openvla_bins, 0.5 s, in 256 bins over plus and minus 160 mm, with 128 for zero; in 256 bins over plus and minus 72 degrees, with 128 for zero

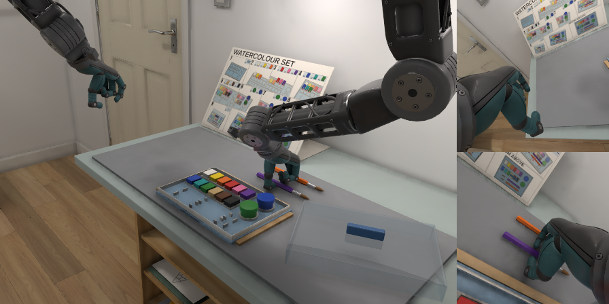R 128 91 1039, -2 91 41, 73 -26 63, 12, tips 17 28 106, 18 66 108, 6 44 74, -10 40 66. L -317 -121 1068, -3 92 40, -45 35 -82, 31, tips 16 -15 107, 16 -79 108, 6 -43 74, -10 -40 66. Base. Camera 507, 3 -91 -41

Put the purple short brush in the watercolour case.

128 128 128 128 128 128 6 128 132 128 129 120 129 128 128 128 128 128 128 128 128 128 128 128 128 84 128 128 128 128 128 128 128 128 128 128 128 128 128 128 128
